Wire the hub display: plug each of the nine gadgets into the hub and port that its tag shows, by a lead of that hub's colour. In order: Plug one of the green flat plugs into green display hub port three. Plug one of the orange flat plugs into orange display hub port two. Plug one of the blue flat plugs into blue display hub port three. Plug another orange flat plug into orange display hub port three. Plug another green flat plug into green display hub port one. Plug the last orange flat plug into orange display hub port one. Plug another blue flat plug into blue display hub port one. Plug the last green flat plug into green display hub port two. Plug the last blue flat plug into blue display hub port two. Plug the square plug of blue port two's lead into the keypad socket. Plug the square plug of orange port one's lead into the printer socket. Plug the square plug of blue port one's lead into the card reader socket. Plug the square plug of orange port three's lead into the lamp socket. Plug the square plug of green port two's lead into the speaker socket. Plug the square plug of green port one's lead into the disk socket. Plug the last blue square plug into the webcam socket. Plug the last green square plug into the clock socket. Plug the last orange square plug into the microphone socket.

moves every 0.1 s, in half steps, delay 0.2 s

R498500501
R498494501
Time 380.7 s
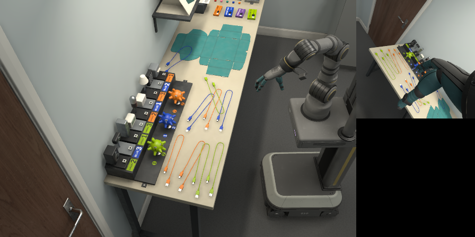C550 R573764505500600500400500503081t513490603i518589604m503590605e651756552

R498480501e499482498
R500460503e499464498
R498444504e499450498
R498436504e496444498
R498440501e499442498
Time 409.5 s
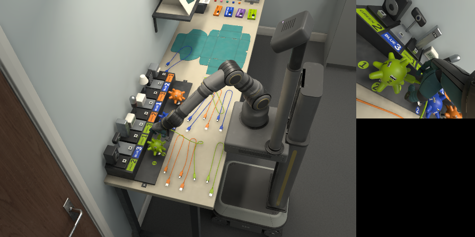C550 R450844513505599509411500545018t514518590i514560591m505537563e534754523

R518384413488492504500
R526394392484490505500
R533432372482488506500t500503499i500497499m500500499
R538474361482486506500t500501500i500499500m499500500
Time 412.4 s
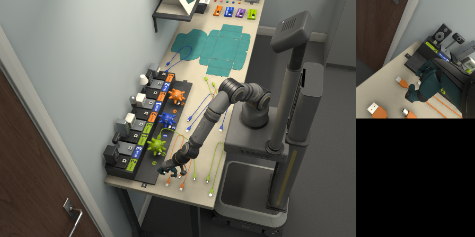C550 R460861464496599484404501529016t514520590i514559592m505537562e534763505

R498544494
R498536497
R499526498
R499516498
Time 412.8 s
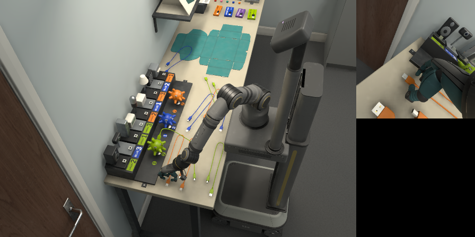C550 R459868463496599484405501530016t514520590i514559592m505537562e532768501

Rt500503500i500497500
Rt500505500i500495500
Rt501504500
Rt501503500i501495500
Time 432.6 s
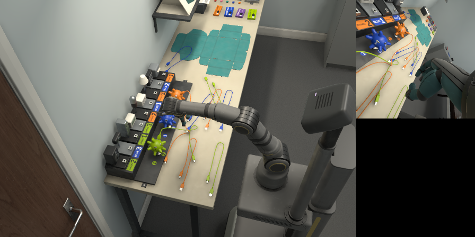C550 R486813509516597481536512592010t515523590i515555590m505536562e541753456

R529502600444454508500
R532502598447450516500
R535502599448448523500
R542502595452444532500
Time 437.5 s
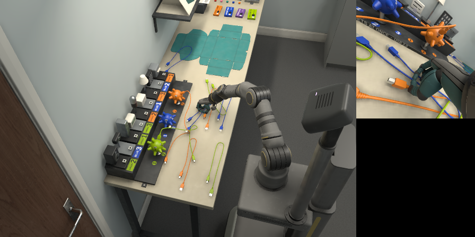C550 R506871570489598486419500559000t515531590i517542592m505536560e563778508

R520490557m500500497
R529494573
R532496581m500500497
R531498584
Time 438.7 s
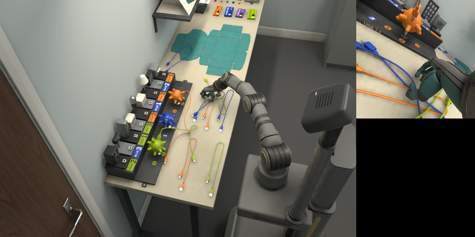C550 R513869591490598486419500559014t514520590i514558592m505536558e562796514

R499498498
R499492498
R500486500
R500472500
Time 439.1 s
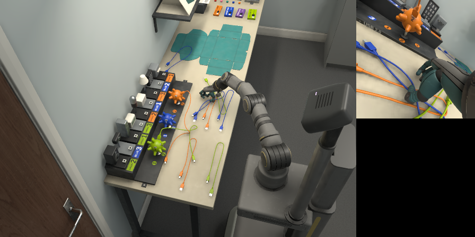C550 R513869591490599486419500559020t514517590i514562592m506536562e562796514

R500458500
R499450498
R499450498
R499464498
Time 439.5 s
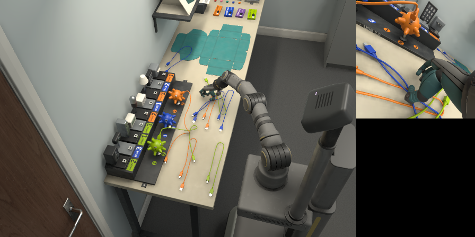C550 R514866591490599486419500559020t513517590i514562592m506536563e562793514

hold
R500490500
hold
hold
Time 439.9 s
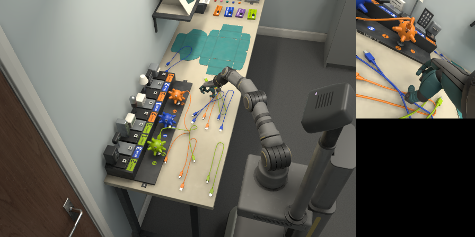C550 R514859591490599486419500559020t513517590i514562592m505536563e562790513

hold
R492478486t500502500i500497500
R485460469500498500500i500498499
R466454436500496500500i500498500
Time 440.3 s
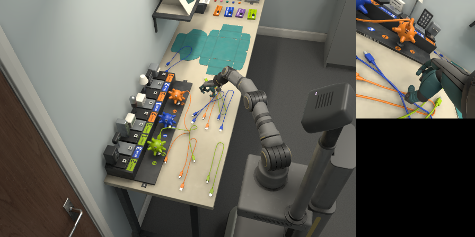C550 R514859591490599486419500559020t513517590i514562592m506536563e562790513

R446462406500494500500t500502500i500498500
R433474381500492500500t501504499i501495499m500500498
R426484368499490498500t501500500i500499500m500501500
R430496370499490498500t500499500i500501500
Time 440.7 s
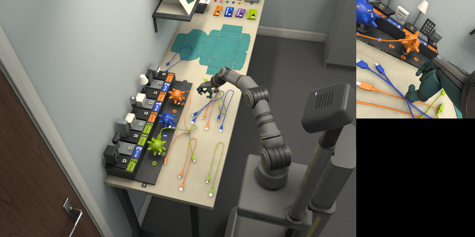C550 R508853581490599486418500558016t514519590i514559591m506536562e562779508

R437508383499492498500m500500501
R455524414
R471536447
R487536475500498500500
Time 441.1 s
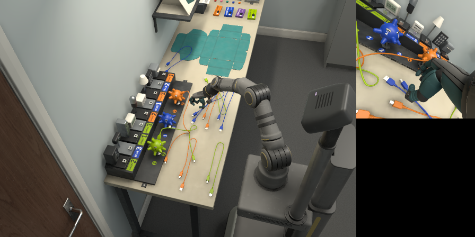C550 R497852562491599486416500554016t514519590i514559591m506537562e560767500

R495528489
hold
R499506498
hold
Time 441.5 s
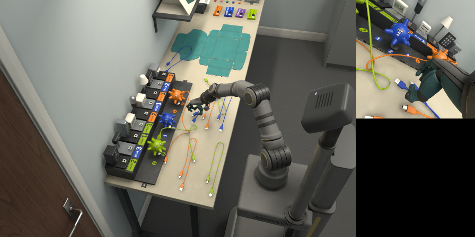C550 R495857557491599486415500553016t514519590i514559591m506536563e559767499

hold
hold
R499518498
R498534497500502500500
R498548494
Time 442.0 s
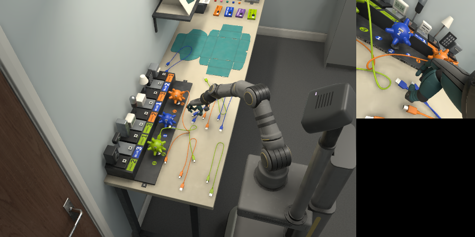C550 R495858557491599486415500553016t514519590i514559591m506536563e559767500

R496550495
R496550495
R496546495
R498536497
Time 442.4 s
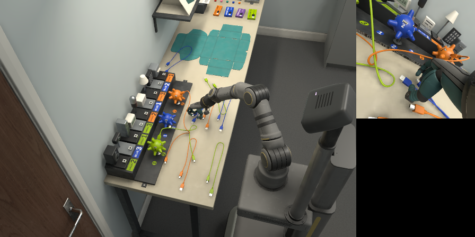C550 R494865556491599486415500553016t514519590i514559591m506536563e559770502

R498526497
R499516498
Rt500503500i500498500
Rt501505500i501496500
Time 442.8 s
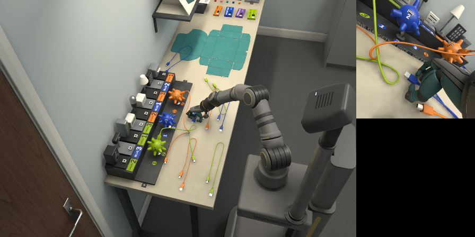C550 R494871556491599486415500553016t514519590i514559591m506536563e560774505

hold
Ri500496501
Ri500496501
Rt500502501i500496501
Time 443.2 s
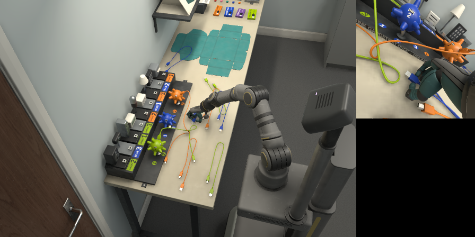C550 R494871556491599486415500553011t515523590i515555591m506536563e560774505

Rt500502501i501495501
Rt500503500i501495500
Rt500500499i500499499
R499506498t500505498i500495497m500500498
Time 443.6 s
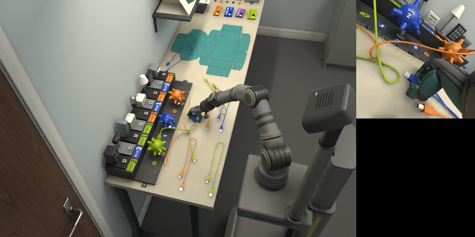C550 R494871556491599486415500553006t515525590i515551592m506536562e560774505

Rt500509496i501492495m500500497
Rt501510496i502491495
Rt501511496i502490495m500500497
R499500498i502489495m500500497
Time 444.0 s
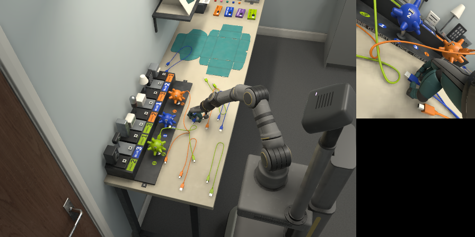C550 R494871556491599486415500553005t515526590i515550591m506536560e560774505

R499492498
R499480498m500500497
R500464500t501509496i502491495
R504440499t500506498i501494497m500500497
R512420496t500504498i501495497
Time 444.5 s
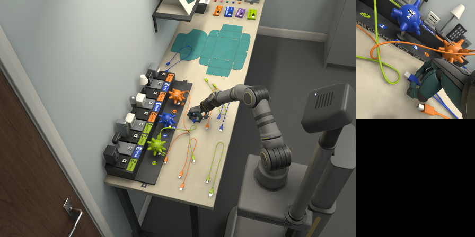C550 R494870555491599486415500553005t515526590i515550592m506537557e560773505

R530414490m500501498
R547418486
R551434485m500501499
R544452485t501505498
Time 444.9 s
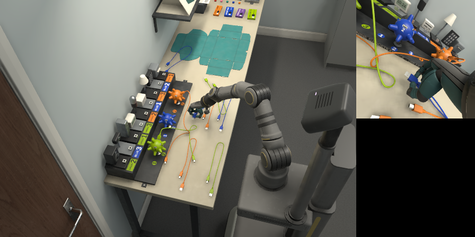C550 R496860555491599486415500553006t515526590i515550592m506537554e561767500

R530472490i501495498
hold
hold
Rt500504498
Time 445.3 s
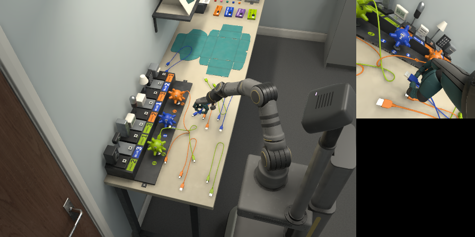C550 R503851553491599486415500553006t515526590i515550592m506538553e565760494

hold
hold
B500495500
B501483500
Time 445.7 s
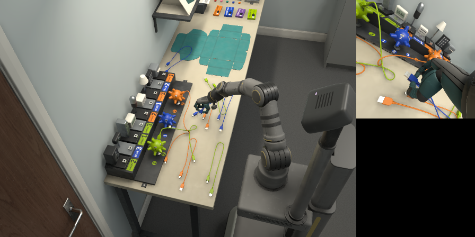C550 R504850553491599486415500553006t515526590i515550592m506538553e566759494

B501468500
B501457500
B501457500
B501468500
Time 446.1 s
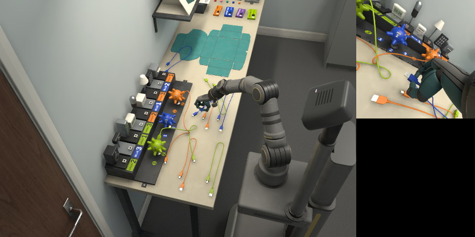C550 R505850558491599486415500553006t515526590i515550592m506538553e567759500

B501486500
hold
hold
hold
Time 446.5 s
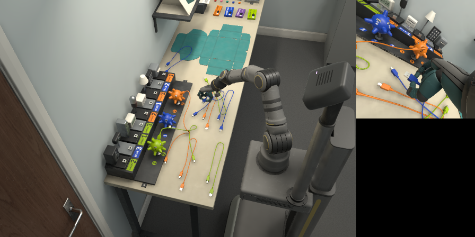C550 R509851573491599485415500553006t515526590i515550592m506538553e571759513

hold
hold
hold
R488472494500496500500
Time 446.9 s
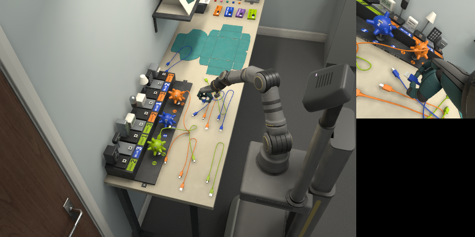C550 R509850572491599486415500553006t515526590i515550592m506538553e571759513

R471446487501492502500t500503499
R430426472504480502500i500496498
R391428456507468503500
R356448441507456503500m500500501
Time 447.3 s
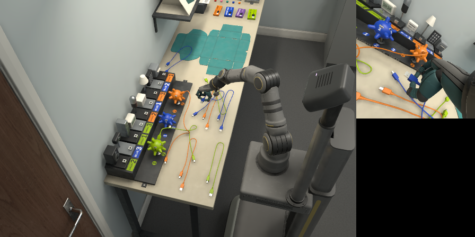C550 R506846570491599486414499551006t515526590i515550592m506538553e570758511

R340476436507452503500
R344508448505458504500
R358532465505470504500
R387542481502482503500i501496498
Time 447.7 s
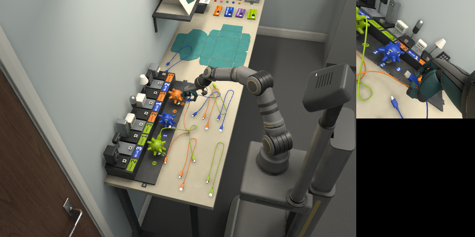C550 R485838562493599488405497531006t515526590i515550592m506538554e563759510

R414540491t500504499
R445530496i501495497
R466518497t500502499i500497498
R483510500
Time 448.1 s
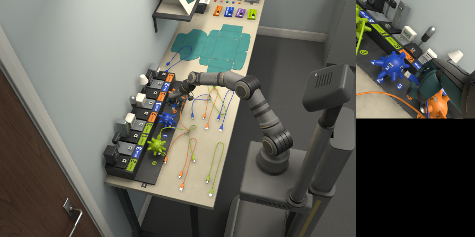C550 R467844559493599488402496521006t515525590i515550592m506538554e552769514

hold
hold
hold
hold
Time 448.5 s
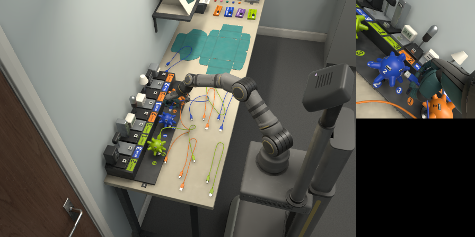C550 R464846559493599488402495521006t515525590i515550591m506538554e549772515

hold
hold
hold
hold
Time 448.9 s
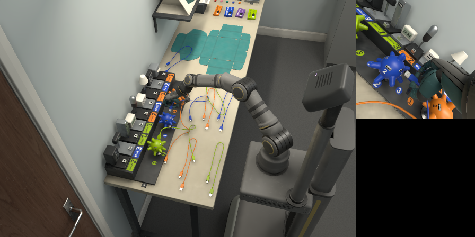C550 R464846559493599488402495521006t515525590i515550591m506538554e549772515

hold
hold
hold
hold
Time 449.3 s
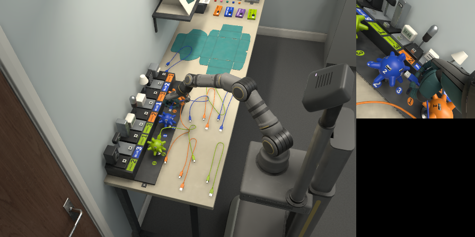C550 R464846559493599488402495521006t515525590i515550591m506538554e549772515

R495502494505498494500
R495504489509494491500
R492506486509494491500
R495506489
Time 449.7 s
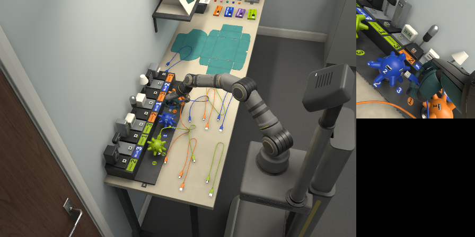C550 R464846559494599489402496520006t515525590i515550591m506538554e549772515

R496506491
R496504495
R498504497
R497504500502502499500
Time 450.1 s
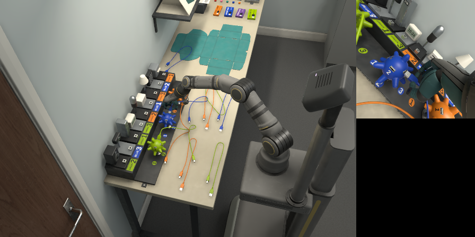C550 R463847557497600492402499518006t515525590i515550591m506538554e547772513

R497502500509508496500
R497502500517516493500
R496498498527520490500
R498496497535522487500
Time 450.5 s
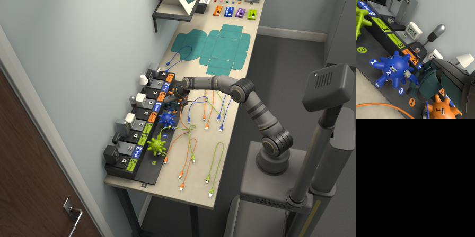C550 R463848557498600494402500520006t515525590i515550591m506538554e546771512

R499492496541520488500
R498490494542518489500t500504499i501496499
R498490494540514491500i501495498
R498490494537512490500t501505498
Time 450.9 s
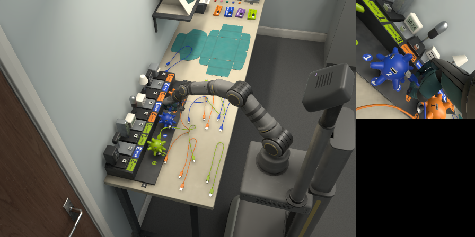C550 R463848557505599512405501531006t515525590i515550591m506538554e542767504

R498492494537510490500t501506498i501494497m500500499
R498490494536508491500t501507497
R498492494537506493500i501493496
R498492494534506493500
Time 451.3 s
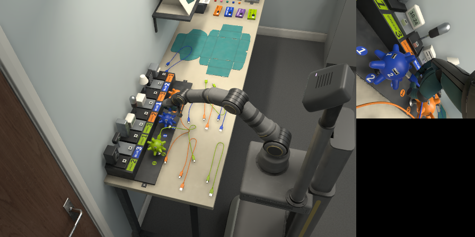C550 R463846557512594531407499537006t514525590i515550592m506538553e536765491

R497494492531506492500t502507497
R497494492526510488500
R497494492521512488500
R497494492518512487500
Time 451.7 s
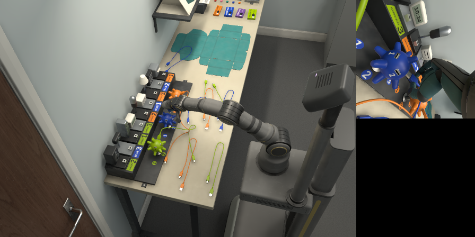C550 R463845557517587547408496540006t514525590i515550592m506538553e530767479

R497496492516508491500
R499496491515504494500
R500498493508498497500
R498500494499494496500
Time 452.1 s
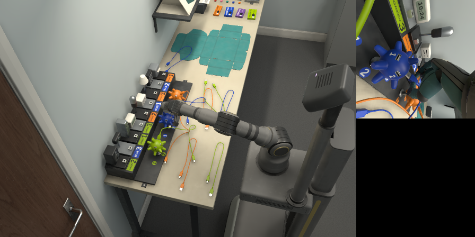C550 R464844556524581554411497545006t514525590i515550592m506538553e526773470

R498500497492494496500
R498500497489494495500
R498498497492496496500
hold
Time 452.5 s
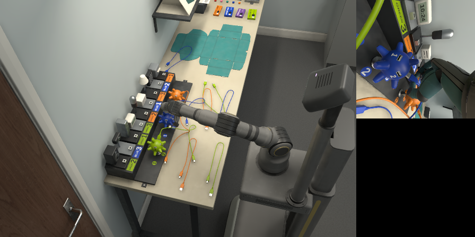C550 R463844555525580554410499543006t515525590i515550592m506538553e525773468

hold
hold
hold
hold
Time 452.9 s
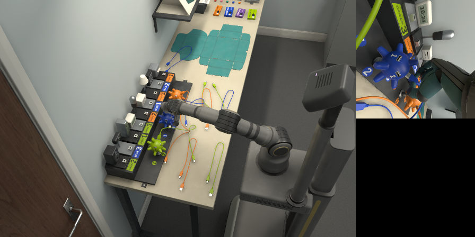C550 R463843555525581552409501541006t515525590i515550591m506538553e527771471

hold
R500502500483502507500
R501504502466504517500
R501504502452506525500t501508496
R500500500447508529500
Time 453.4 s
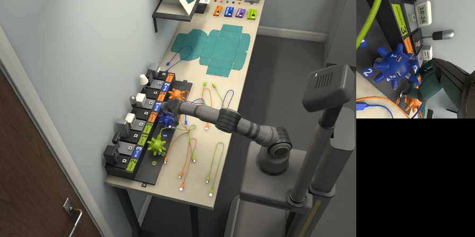C550 R463844555524584549409501542006t515525590i515550591m506538553e527771472

R500498500445508530500
R497498500448508528500
R497498500461506521500
hold
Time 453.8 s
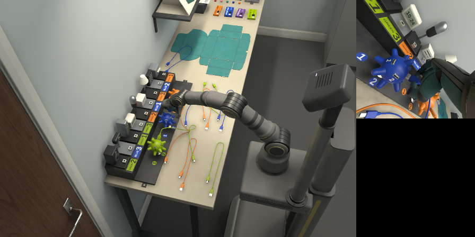C550 R463845554512597523411500545006t514526590i515550592m506538553e534765486

Rt502505499i501494498
Rt502505498i501494497
Rt502506498i501493496
Rt502507497i501492495
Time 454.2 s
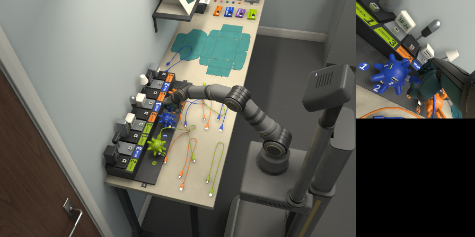C550 R463844554505599510412500547006t514526590i515550592m506538553e539764494

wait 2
R502502499502504499500t503514494i503486492m500500501
R502504499500508500500t504522488i505480485
R502508496500512500500t505524485i506478482
R500510493501516502500t505525484i506476481
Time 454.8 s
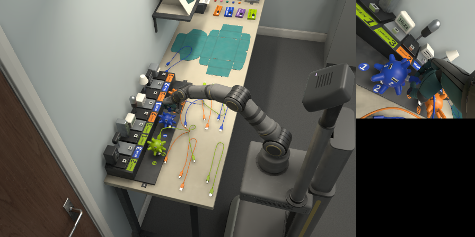C550 R463844554505599509412500548006t514526590i515550592m506538553e539764494

R497512490503518500500m500500499
R495514486503518500500
R494514485502514499500
R494514485500510500500
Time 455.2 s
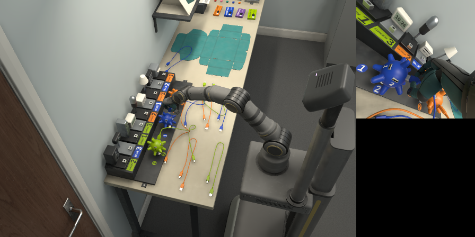C550 R463845554504599509416499554005t514527590i515550592m506538554e537764491

R494514485
hold
hold
hold
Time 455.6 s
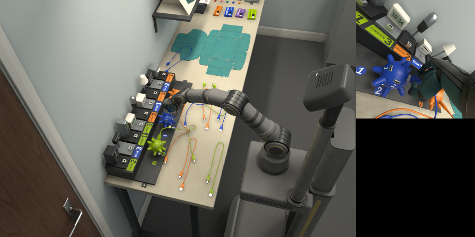C550 R463846553504599509420498560004t513528589i515551592m506538553e535764488

hold
hold
R494506495500494497500
R497500500500488497500t506520489i505478484
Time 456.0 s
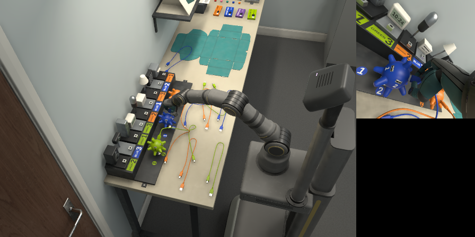C550 R463846553504599509420498560004t513528589i515550592m506538553e535764488

R498498504499486498500t506516492i504482487m500500499
R500496507500486500500t505512495i503485490
R500496507t504509497i502488493
R501496504t502506498i501492495
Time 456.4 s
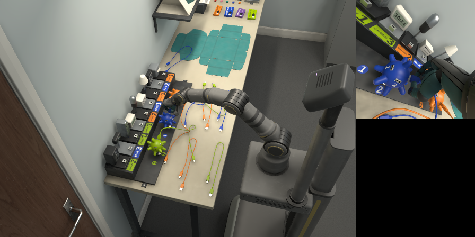C550 R463846553505599509417499556004t514527589i515550592m506538552e536764490

R501496504t500503499i501497499
Rt499500499i500501500
Rt499500499i500502500
Rt500499499i500502500
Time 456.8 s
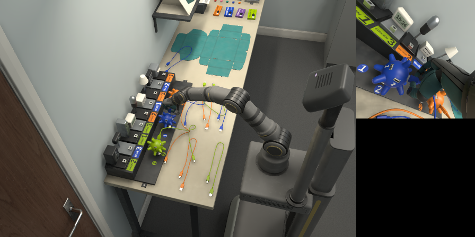C550 R463845553504599509415499553006t515526590i515550592m506538552e538764492

Rt500498500i500502500
Rt499496500i499504500
hold
Rt499498500m500500502
Rt500501500i500501499m500499505
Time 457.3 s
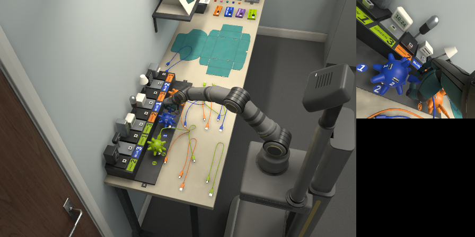C550 R463845554504599509415499553010t514523590i515554592m506538552e538764492

Rm500498506
R501498502m500499506
Rm500500505
Rm500501504
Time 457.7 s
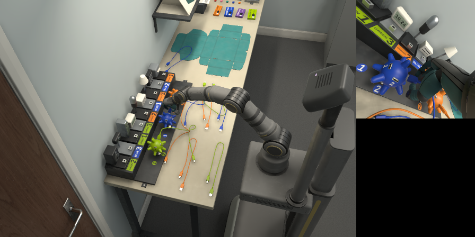C550 R463845554504599509415499553012t514522590i514556592m506536556e538764492

Rm500500502
Rm499500502
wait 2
R504498505498496501500
R506494508495492504500m500501501
